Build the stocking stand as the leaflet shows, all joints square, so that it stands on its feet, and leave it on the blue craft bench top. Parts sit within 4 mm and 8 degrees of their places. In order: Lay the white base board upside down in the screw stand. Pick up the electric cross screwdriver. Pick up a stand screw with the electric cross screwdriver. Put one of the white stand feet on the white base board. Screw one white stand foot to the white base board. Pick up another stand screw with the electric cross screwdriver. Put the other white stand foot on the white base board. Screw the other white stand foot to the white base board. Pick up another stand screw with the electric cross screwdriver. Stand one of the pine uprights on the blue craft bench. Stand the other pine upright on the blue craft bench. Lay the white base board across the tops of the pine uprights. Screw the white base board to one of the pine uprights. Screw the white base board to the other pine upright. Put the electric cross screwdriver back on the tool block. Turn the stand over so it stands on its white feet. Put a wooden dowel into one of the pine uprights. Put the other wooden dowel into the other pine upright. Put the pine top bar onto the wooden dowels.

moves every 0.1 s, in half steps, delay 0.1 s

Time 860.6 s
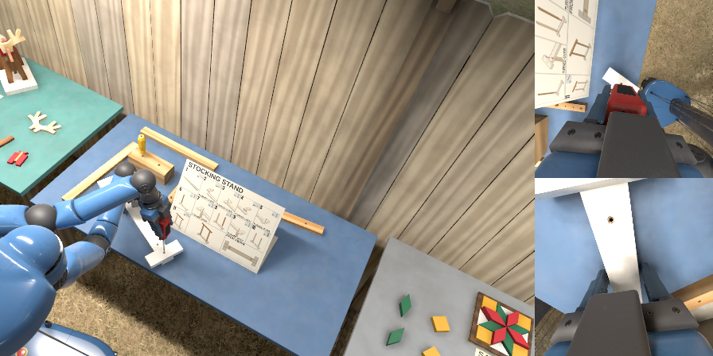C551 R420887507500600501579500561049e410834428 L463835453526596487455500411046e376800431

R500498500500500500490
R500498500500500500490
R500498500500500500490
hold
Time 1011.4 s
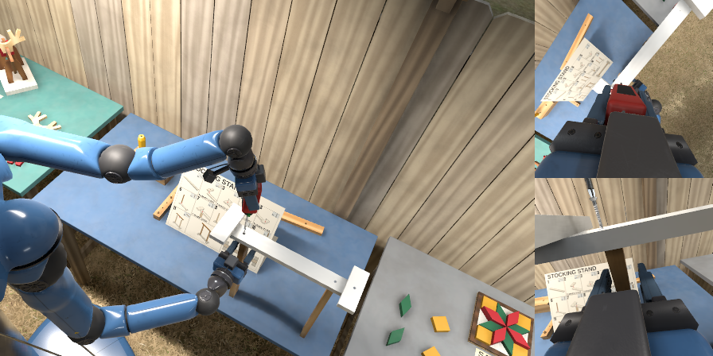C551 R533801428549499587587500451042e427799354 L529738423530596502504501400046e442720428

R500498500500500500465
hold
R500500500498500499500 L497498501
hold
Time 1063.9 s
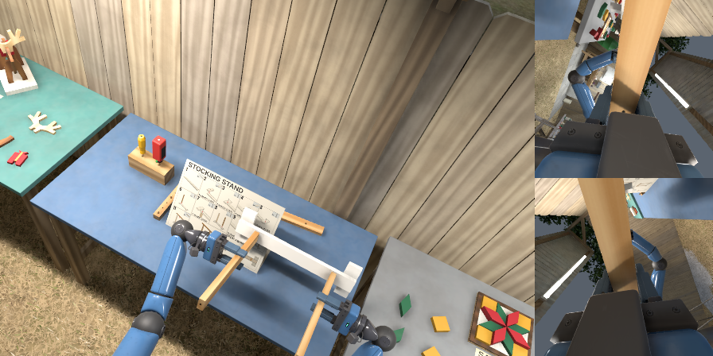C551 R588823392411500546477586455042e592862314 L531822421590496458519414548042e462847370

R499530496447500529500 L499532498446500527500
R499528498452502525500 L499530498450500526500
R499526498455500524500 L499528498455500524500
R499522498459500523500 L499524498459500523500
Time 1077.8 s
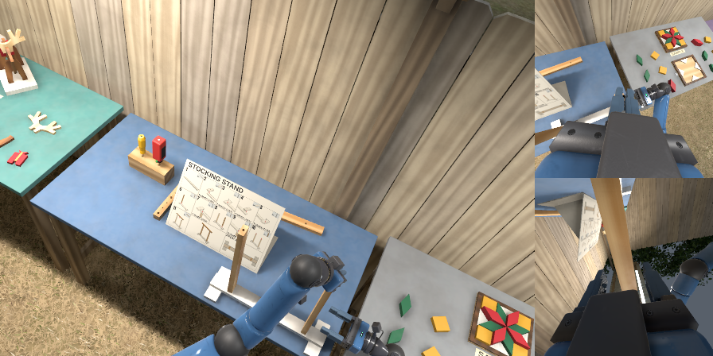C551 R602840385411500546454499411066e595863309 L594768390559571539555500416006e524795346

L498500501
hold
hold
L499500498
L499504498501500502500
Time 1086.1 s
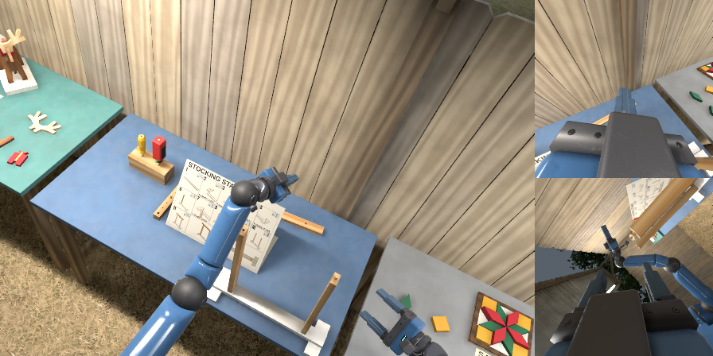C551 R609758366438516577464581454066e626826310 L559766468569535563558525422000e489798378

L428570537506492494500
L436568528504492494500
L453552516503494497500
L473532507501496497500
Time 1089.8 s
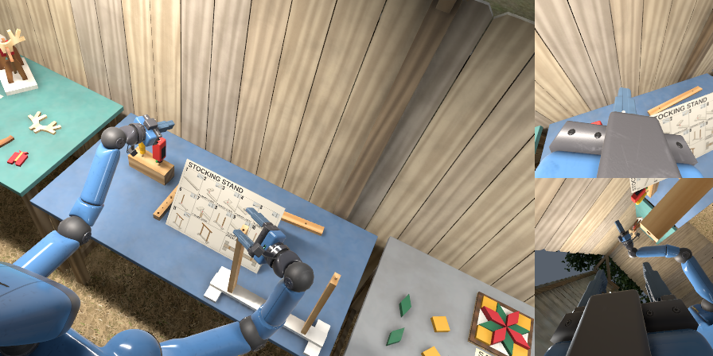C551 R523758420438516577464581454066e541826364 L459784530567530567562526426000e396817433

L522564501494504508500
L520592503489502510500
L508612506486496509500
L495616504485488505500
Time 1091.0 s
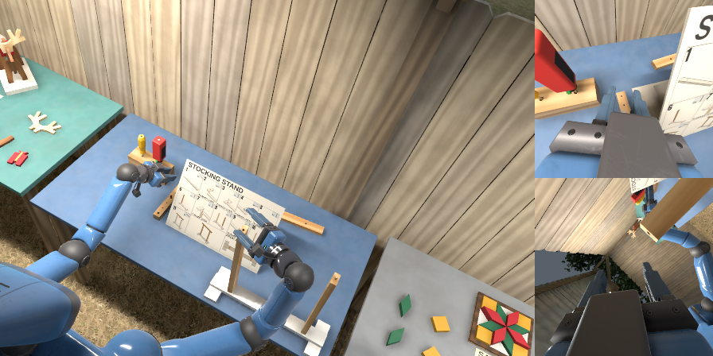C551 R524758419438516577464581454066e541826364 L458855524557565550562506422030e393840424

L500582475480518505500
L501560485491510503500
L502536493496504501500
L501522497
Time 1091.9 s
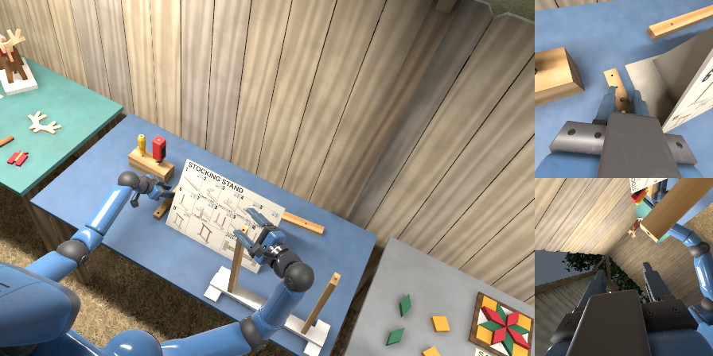C551 R524758419438516577464581454066e541826364 L458871520559571538555500416030e392840425

L499512498
L501516497
L502518499
L500518500
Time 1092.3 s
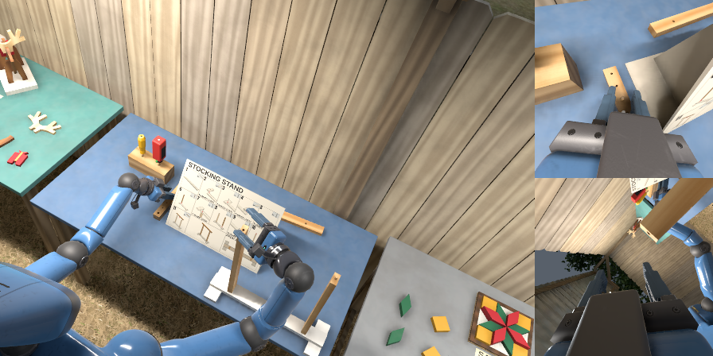C551 R524758419438516577464581454066e541826364 L459875520559571538555500416030e392840424

L500514500
L499510498
hold
L500502500
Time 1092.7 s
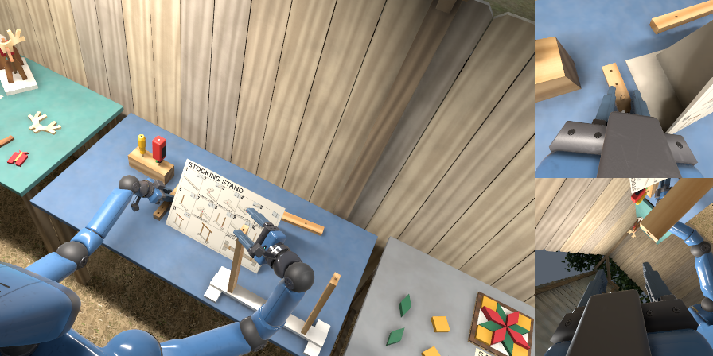C551 R524758419438516577464581454066e541826364 L459877520559571539555500416030e392841424

L500500500500500500470
hold
hold
hold
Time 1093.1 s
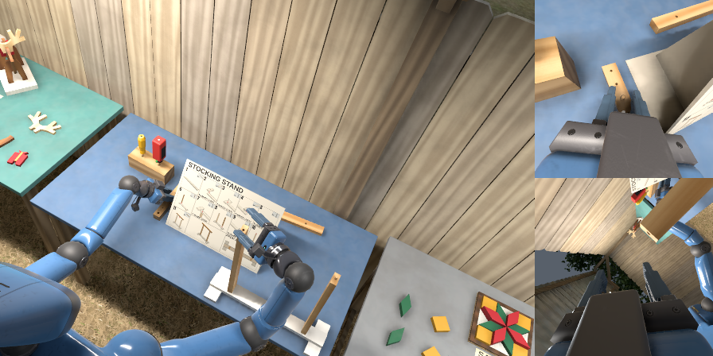C551 R524758419438516577464581454066e541826364 L459877520559571538555500416026e392841424

hold
hold
hold
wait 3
R513502495502502499500 L500494500
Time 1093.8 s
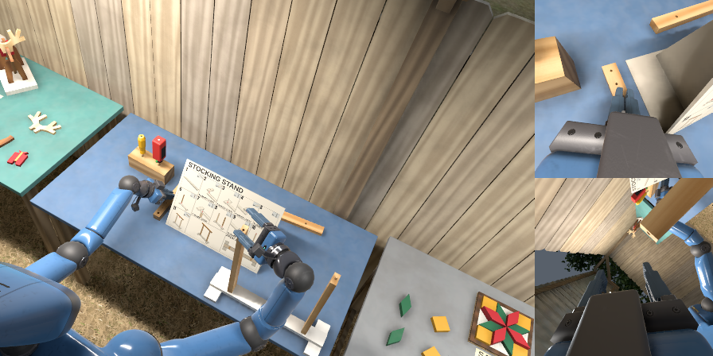C551 R524758419438516577464581454066e541826364 L459877520559571538555500416006e392841424

R529504492503504497500 L500486500
R555508483506508494500 L499476498
R575512474510512492500 L499466498
R584516466510514492500 L499448496
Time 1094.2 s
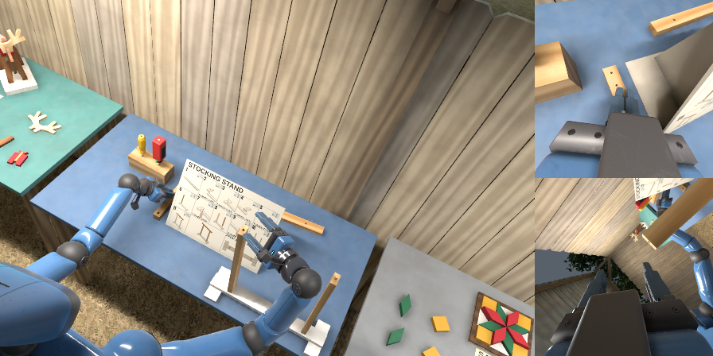C551 R535760416443515581464584460066e543827358 L458872520559571539555500416006e392840424

R579514466509514490500 L494432489496502501500
R557510474508510493500 L488418472486504503500
R532506482505506496500 L482406455478504504500
R514502491 L486400448480504505500
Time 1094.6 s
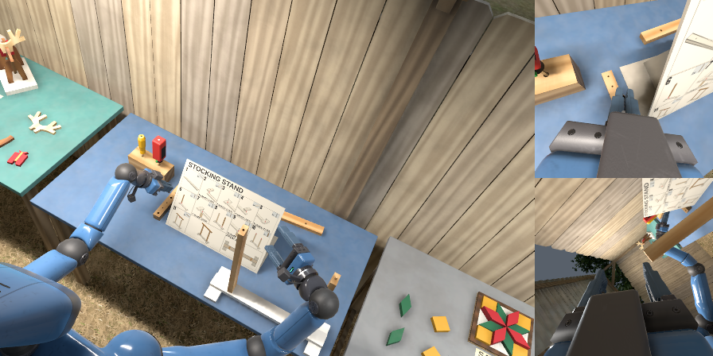C551 R548763410450512586466588468066e546828350 L456855514559575531553493416006e392837426

L497394448487504507500
R500500500 L513394451494502508500
L526392453501500508500
L535394456506500504500
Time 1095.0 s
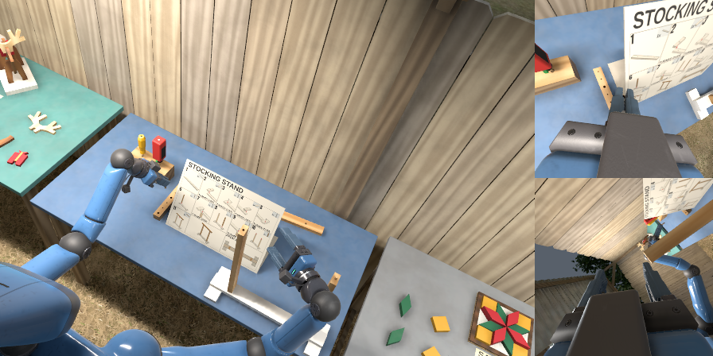C551 R549763410451513586466588468066e546828349 L458831503555579527553492415006e397830428

L544398457510500503500
L551400459513500500500
L557402457514500497500
L560406454514502497500
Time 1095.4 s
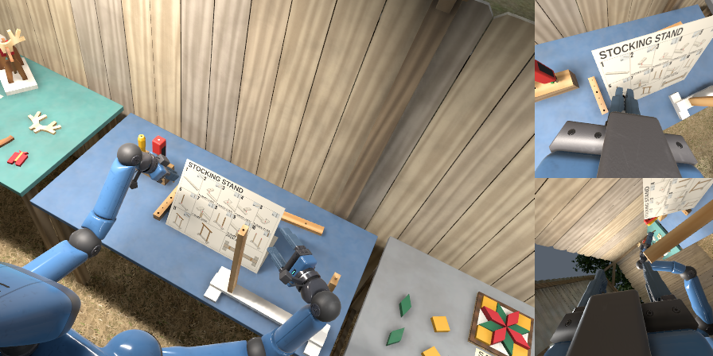C551 R549763410451513586466588468066e546828349 L469809494555576534553500415006e407821426

L564412452513504495500
L567414449513504493500
L567416445513506493500
L568420440511508494500
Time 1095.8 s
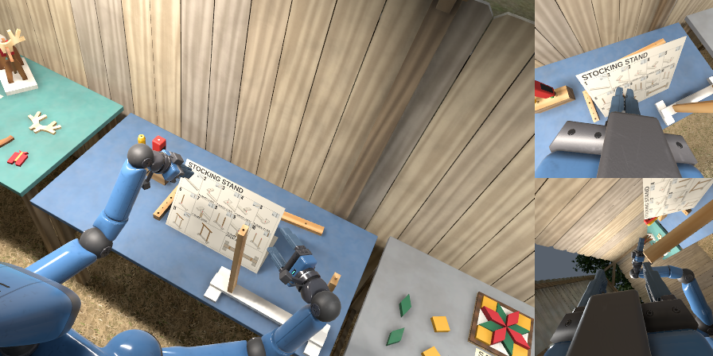C551 R549763410451513586466588468066e546828349 L484790482559571539550507414006e418811421

L571426437510510492500
L571430431508512493500
L572434426506514494500
L572440420504516494500
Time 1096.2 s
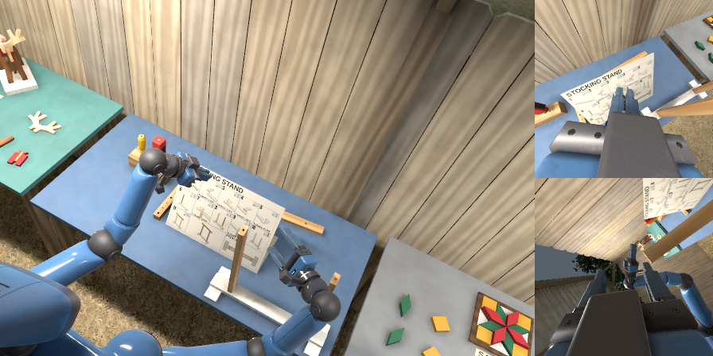C551 R549763410451513586466588468066e546828349 L500774467566565538543510410006e428802414

L570448414501518497500
L568456410499520498500
L566464405497522499500
L564474397492526503500
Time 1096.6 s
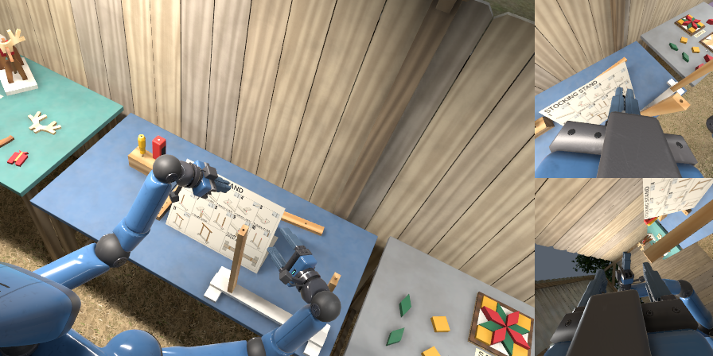C551 R549763410451513586466588468066e546828349 L515765448571564528529509405006e436792405

L558482393489528506500
L546496397488528508500
L536508409488526508500
L521520444491518505500
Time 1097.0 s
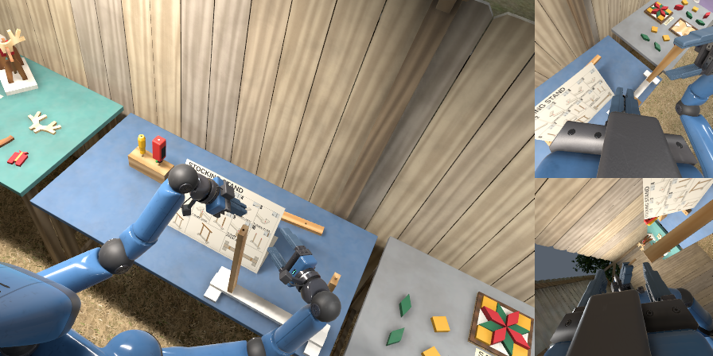C551 R549763410451513586466588468066e546828349 L526764425571570507508502400006e440784397

L507526478
L499524498
L499516503
hold
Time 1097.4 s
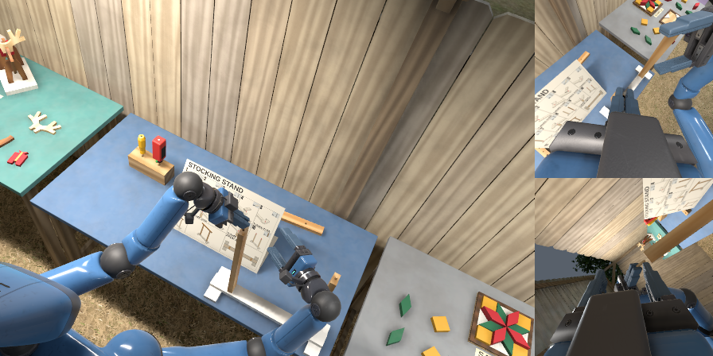C551 R549763410451513586466588468066e546828349 L527769423571571504505500400006e441789396

L499500498
hold
hold
hold
L501502502501500502500
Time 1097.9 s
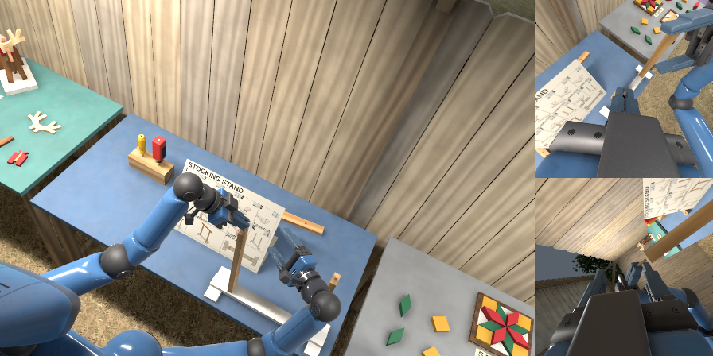C551 R549763410451513586466588468066e546828349 L527769423571571504505500400006e441789396

L501504502499500503500
L500506500
L500510500
L501514502
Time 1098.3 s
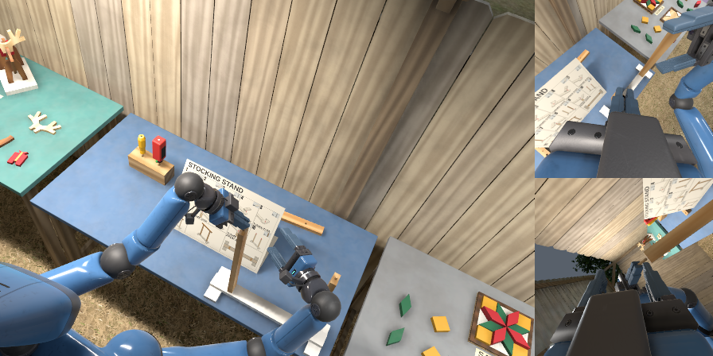C551 R549763410451513586466588468066e546828349 L527770423570572504505500400006e441789396

L501516502
L503520501
L503522501
L505526502
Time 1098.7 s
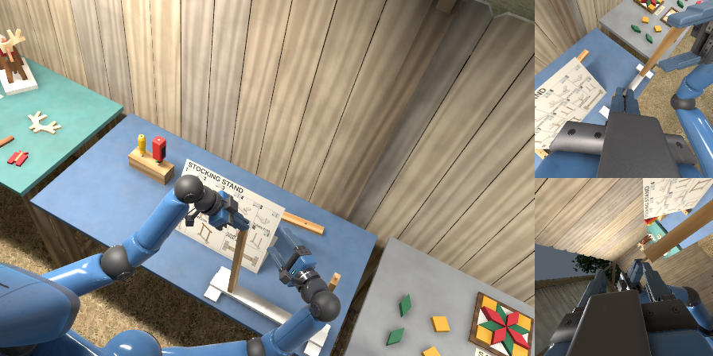C551 R549763410451513586466588468066e546828349 L527772423571571504505500400006e441792396

L505532502
L506534504
L508536504
L508534504
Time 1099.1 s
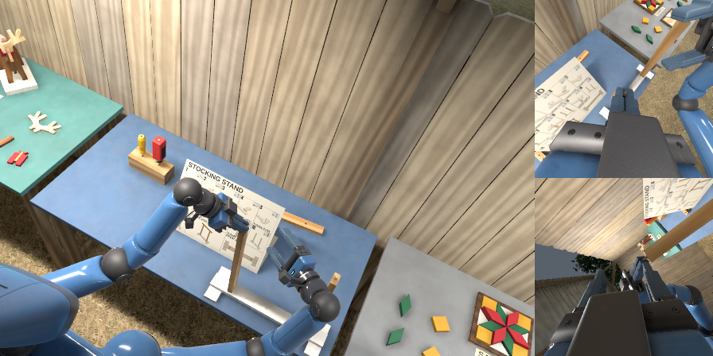C551 R548763409451513586466588468066e546828349 L527774423572570504505500400007e441795396

L508532506498500507500
hold
L508532504
L506524504
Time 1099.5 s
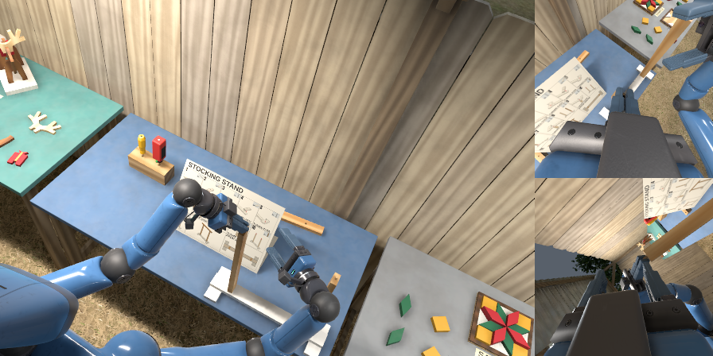C551 R548763409451513586466588468066e546828349 L527775423572569504505501400006e441795396

L505516502
L502508499
L499502498499500504524
L499500498
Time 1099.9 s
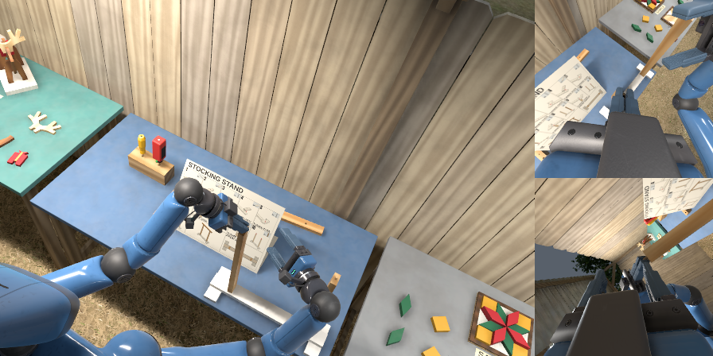C551 R549763410451513586466588468066e546828349 L527775423570571504505500400006e441794396

hold
hold
hold
hold
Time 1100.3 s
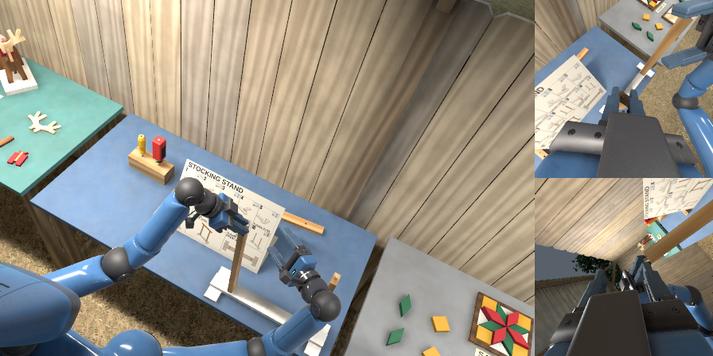C551 R549763410451513586466588468066e546828349 L527775423570572504505500400030e441794396

L500498500
L500494500
L500488500
L498480501
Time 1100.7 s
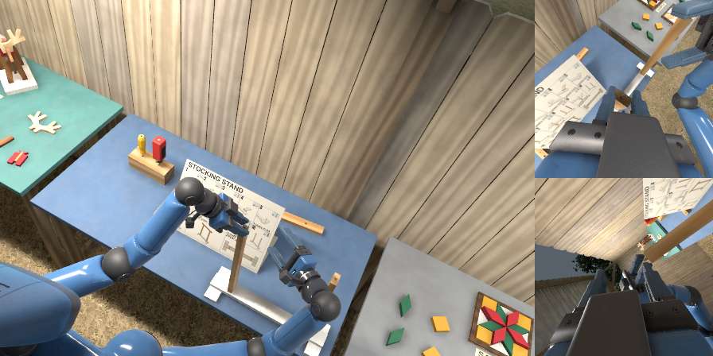C551 R549763410451513586466588468066e546828349 L527774423570572504505500400030e441792396

L498474501
L500476500
L500484500
hold
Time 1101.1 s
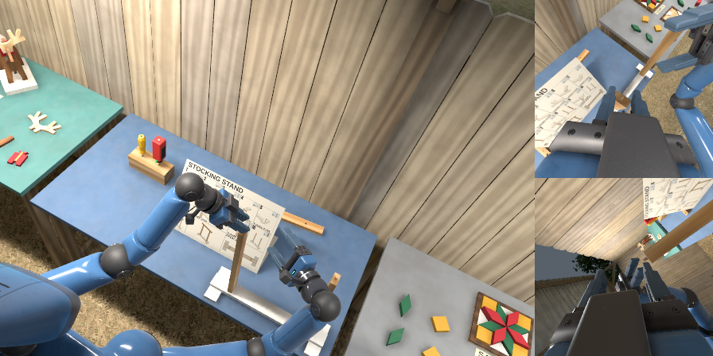C551 R549763410451513586466588468066e546828349 L527769423570572504505500400030e441787396

hold
hold
L504504499499500498500
L506506498499500496470
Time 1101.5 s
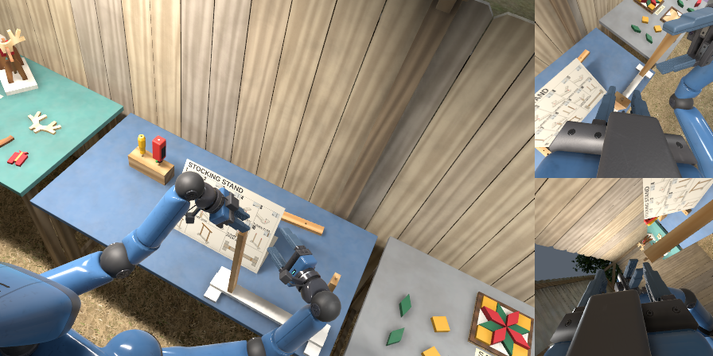C551 R549763410451513586466588468066e546828349 L528769423570571504505500400030e441788396

L504506499
hold
L500500500
hold
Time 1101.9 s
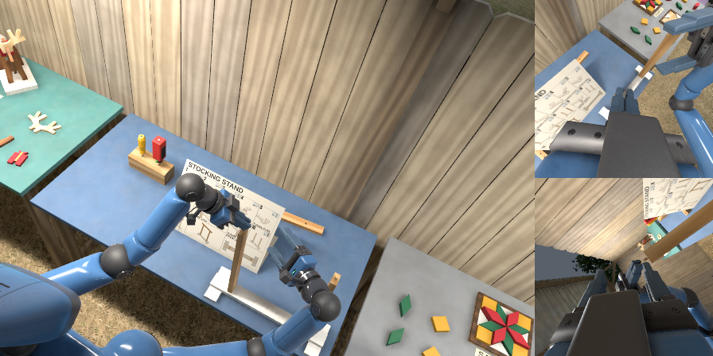C551 R549763410451513586466588468066e546828349 L528770423571571503505499400000e441789396

hold
L500500500
L500506500
L500514500
L503518501
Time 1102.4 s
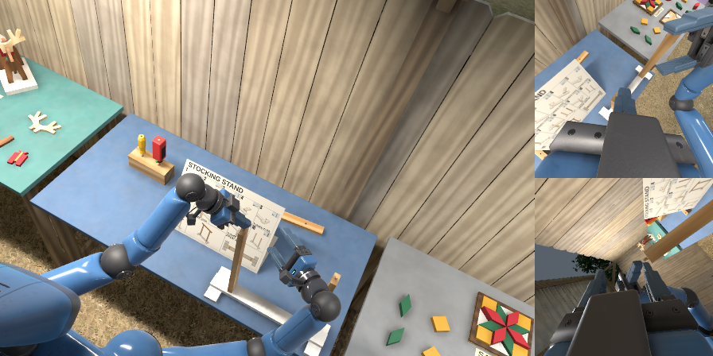C551 R549763410451513586466588468066e546828349 L528771423571571503505499400000e441790396

L503518503
L506526504501500502500
L508534506
L511540507
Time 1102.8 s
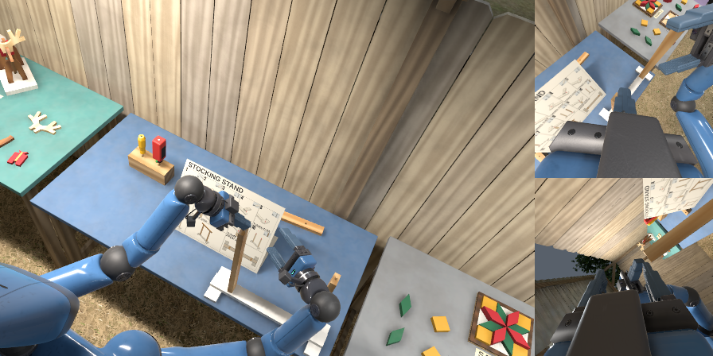C551 R548763409451513586466588468066e546828349 L528772423572569504505501400000e441792396

L511542507
L513546508
L513548508
L513548508
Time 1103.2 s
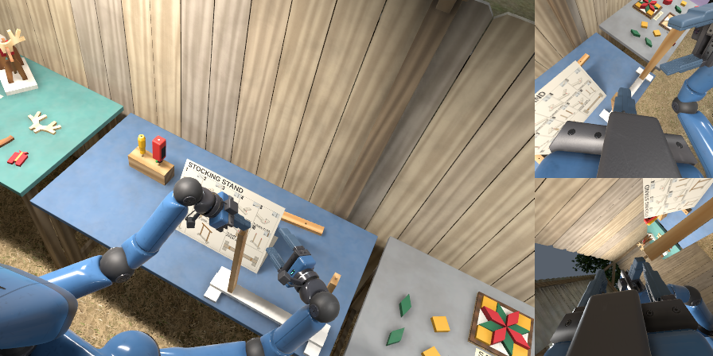C551 R548762409451512586466589468066e546828349 L528772423573568504505501400000e441794396

hold
hold
R503494516496500499500 L508524504
R495482529493498498500 L502506499
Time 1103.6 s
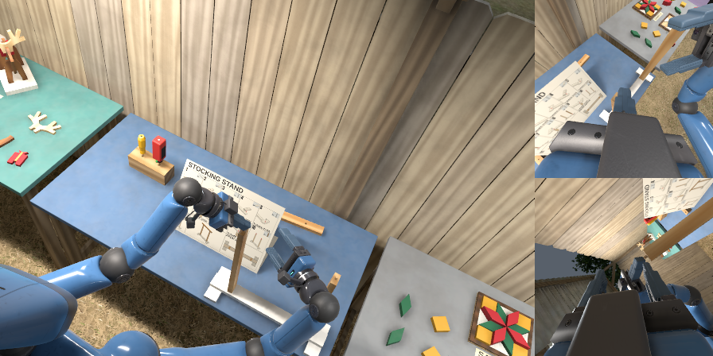C551 R548762410451514586466588467066e546827350 L528772423573569504505501400000e441793396

R483462548488496496500 L500500500
R469442562483496493500 L500498500
R459432570485500493500 L497492499
R454432573487502492500 L497480499
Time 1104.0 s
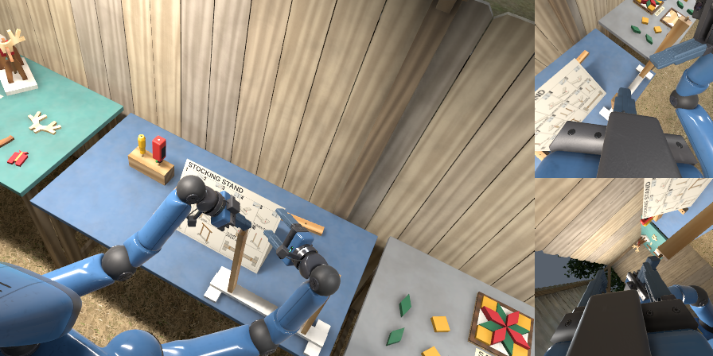C551 R542751423450525583471585457066e546811362 L529772423570571504505500400000e441790396

R452434576488504491500 L498466505
R453436578491506493500 L493462515502496499500
R451438579493508492500 L474472541506490500500
R449438579495510491500 L455488565509484501500
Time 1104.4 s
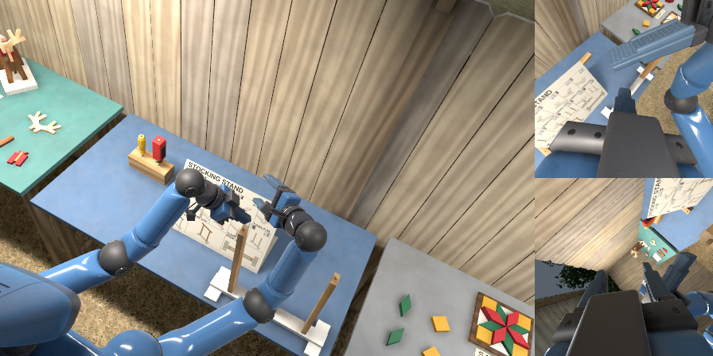C551 R532737440454534582474583451066e539793378 L526765427570571508509502400000e440784397

R446440581497512491500 L439500585511480500500
R443442579497514492500 L429508593513476502500
R441444580499516492500 L422514593513472502500
R440446578499516490500 L421516589511470500500
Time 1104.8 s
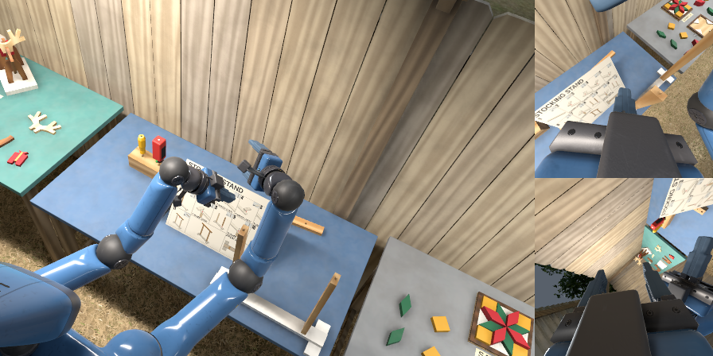C551 R519724458464539585475584451066e526778391 L511766447567570526526511404000e435791405

R438450577498518488500 L418518586509470501500
R433454576497520486500 L417518582509470501500
R429460576497522484500 L416520580508470499500
R426466573495524480500 L414522581510472499500
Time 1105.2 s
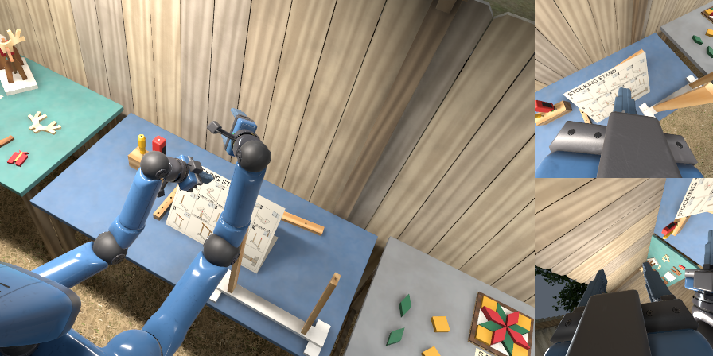C551 R505714475481545587477584452066e505764401 L493770466559567545547517413000e429800413

R419478566490526476500 L411522580510472499500
R414490558484526472500 L411522578509474497500
R413506543479524469500 L411524573509476497500
R419518528476520468500 L411524572509476497500
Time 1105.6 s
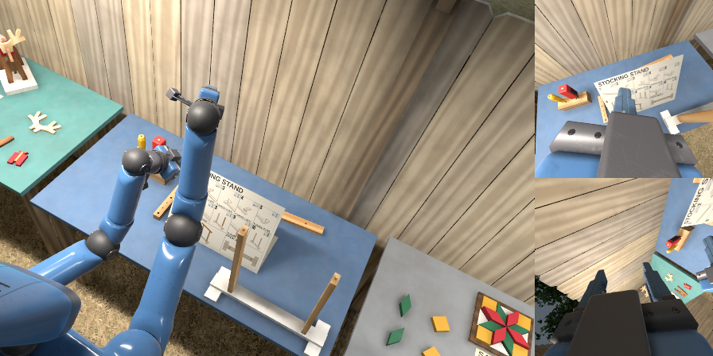C551 R487712487506556582484582445066e478750405 L473776483550562561564522426000e420810420

R441518512480514473500 L415522566510478499500
R465514504488508483500 L421520559510480499500
R487508500494504494500 L442514541508486499500
R500504500 L464510525504492501500
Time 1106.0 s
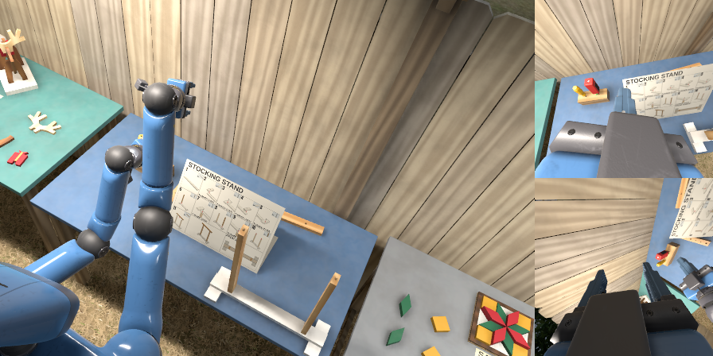C551 R477715489520563575491577437066e465745402 L456780496541557571574525437000e412818424

L485504512
hold
hold
hold
hold
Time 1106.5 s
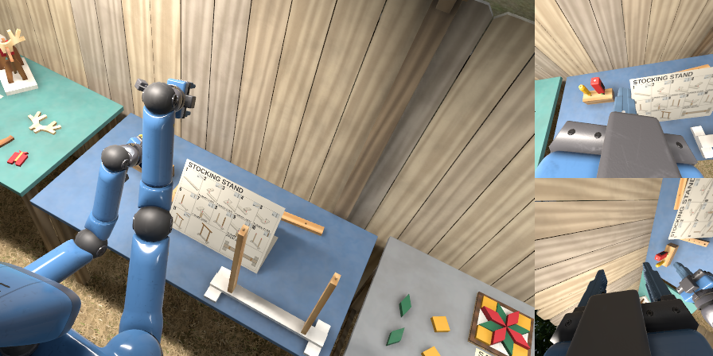C551 R477715489520563575491577437066e466745402 L454781497540556572574526438000e410819425

hold
hold
L501500497
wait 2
L500498500
hold
B501498501
B502492503
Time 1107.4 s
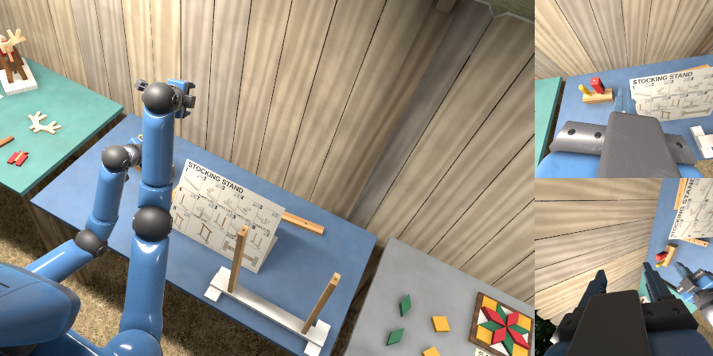C551 R477715489520563575491577437066e466745403 L454780497540556572574526438000e411818425

B504482505
R506500498500500500500 B507473508
B510464511
B512457513
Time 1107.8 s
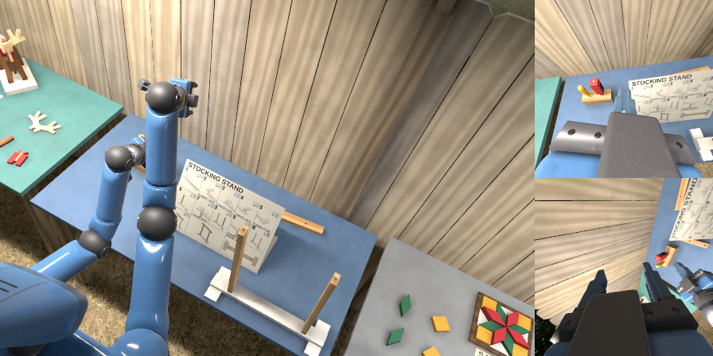C551 R482714490519563575492577437066e475745404 L459780498539556573576526440000e419818425

B514451516
B516446518
B517441519
B518438520
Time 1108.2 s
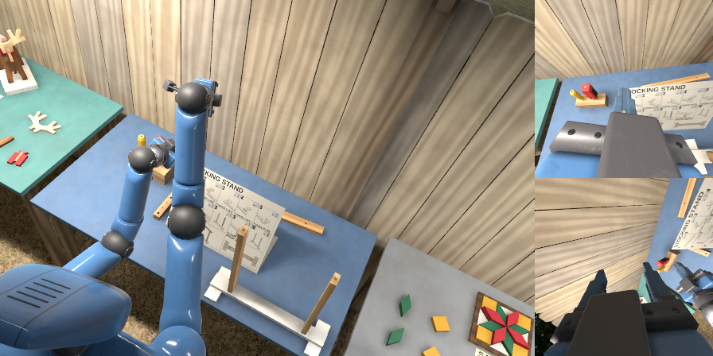C551 R497715494515563576495577437066e495745408 L474780501535556575579526444000e439819426

B518436521
B519435521
L500500500 B519436520
B518438520
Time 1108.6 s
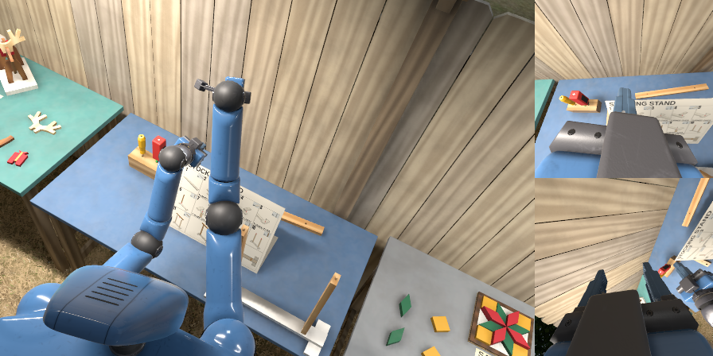C551 R517715501510563577499577436066e519745415 L493780506530556577582526449000e462819429

B517441519
B515445518
B514451516
B512457514
